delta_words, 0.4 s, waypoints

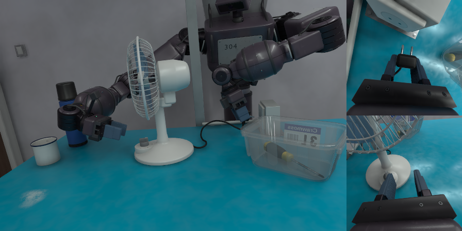R -199 249 765, 94 32 -13, -10 -12 -99, 44. L 230 285 909, 36 93 -10, 9 -14 -99, 35. Camera 1113, -3 27 96, 99 11 0

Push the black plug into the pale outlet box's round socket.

R right 0 L right 8 down 16 away 39 tipaway 6 cw 10 tipright 16 close 10
